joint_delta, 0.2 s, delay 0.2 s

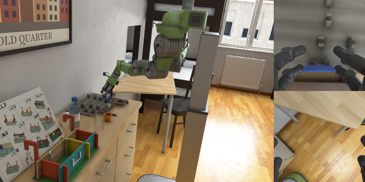R joints 91 -6 85 32 59 -115 87, 161 -722 225, 34 -28 -90, -71 -71 -5, 126, tips 18 -74 147, 18 74 147, -18 74 147, -18 -74 147. L joints -47 28 40 18 3 -81 165, 569 -205 78, 44 0 -90, 1 -100 0, 42, tips 19 29 147, 18 -29 146, -18 -34 148, -18 34 148. Torso joints 760. Base. Camera -92 1393 686, 24 -92 -32, -96 -28 9

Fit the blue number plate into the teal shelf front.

R500498502501501499500500t500500500i500500500m500500500r500500500 L522402659539559391486501t500500499i500499500m500512498r500487497 B500500500
